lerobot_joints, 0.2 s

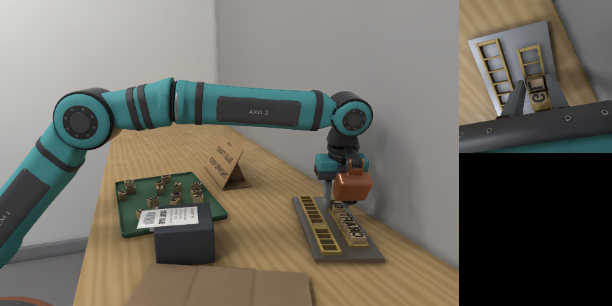R joints 26 37 57 9 84 91, 934 -385 857, 7 13 -99, 88 -47 0, 35. Base. Camera 376 -931 1191, 43 86 -27, 89 -45 -2
{"j1.pos": 25.8, "j2.pos": 37.4, "j3.pos": 57.4, "j4.pos": 8.6, "j5.pos": 84.4, "j6.pos": 91.3, "grip.pos": 32, "forward.pos": 0.0, "left.pos": 0.0, "turn_left.pos": 0.0}

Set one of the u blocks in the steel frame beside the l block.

{"j1.pos": 25.8, "j2.pos": 37.4, "j3.pos": 56.6, "j4.pos": 8.6, "j5.pos": 85.2, "j6.pos": 91.5, "grip.pos": 36, "forward.pos": 0.0, "left.pos": 0.0, "turn_left.pos": 0.0}
